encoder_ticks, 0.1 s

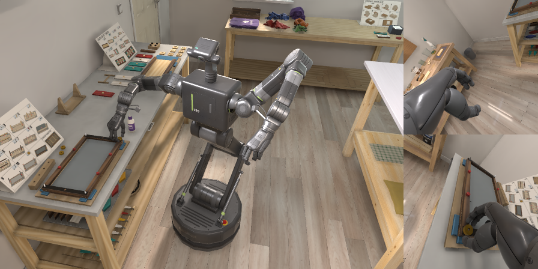R joints -29 68 34 133 59 -70 30, 347 -383 61, 1 0 -100, 100 2 1, 31, tips 15 24 124, 24 70 125, 6 70 125, -10 40 64, -22 39 59. L joints 22 147 -27 120 -19 37 146, 331 394 271, 0 -1 -100, -95 30 0, 46, tips 15 -16 124, 24 -77 125, 6 -77 125, -10 -40 66, -22 -39 60. Torso joints 296. Base. Camera 1235 688 1119, -68 -40 -62, -52 85 1
1720,2825,2431,3567,2714,1246,2394,31,15,24,124,24,70,125,6,70,125,-10,40,64,-22,39,59,2293,3716,1742,3411,1826,2469,3711,46,15,-16,124,24,-77,125,6,-77,125,-10,-40,66,-22,-39,60,296,0,0,2048

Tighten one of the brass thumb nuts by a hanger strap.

1639,2858,2507,3476,2953,1349,2017,31,15,24,124,24,69,125,6,70,125,-10,40,65,-21,39,59,2291,3716,1743,3410,1826,2468,3711,46,15,-16,124,24,-76,125,6,-77,125,-10,-40,66,-21,-39,59,295,0,0,2048
